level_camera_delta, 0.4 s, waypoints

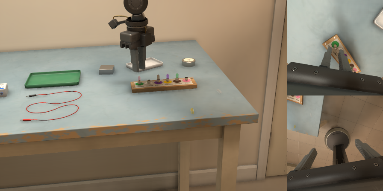R 413 170 1065, 0 100 0, 81 0 58, 110. L -29 415 1140, 1 100 -1, 65 0 76, 20. Camera 489, -1 41 91, 100 3 0

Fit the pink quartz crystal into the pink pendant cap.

R500500499 L499532501501498501500
